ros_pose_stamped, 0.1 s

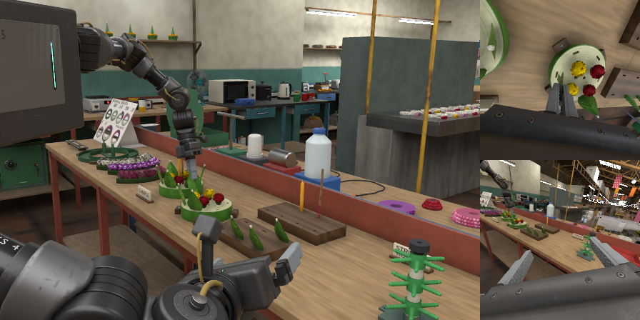R 642 -182 1123, 11 99 -7, 93 -8 36, 110. L 199 697 979, 23 -18 -96, 75 -60 29, 5. Camera 771 -732 1397, -26 94 -23, 96 27 1
right_pose: {position: {x: 0.6416, y: -0.1824, z: 1.1233}, orientation: {x: -0.447, y: -0.579, z: -0.582, w: 0.356}}
right_gripper: {position: 0.1100}
left_pose: {position: {x: 0.1991, y: 0.6972, z: 0.9791}, orientation: {x: 0.891, y: 0.429, z: 0.065, w: 0.134}}
left_gripper: {position: 0.0054}

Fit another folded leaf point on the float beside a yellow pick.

right_pose: {position: {x: 0.6422, y: -0.1821, z: 1.1229}, orientation: {x: -0.448, y: -0.578, z: -0.582, w: 0.356}}
left_pose: {position: {x: 0.2002, y: 0.6967, z: 0.9669}, orientation: {x: 0.891, y: 0.429, z: 0.064, w: 0.134}}
left_gripper: {position: 0.0061}
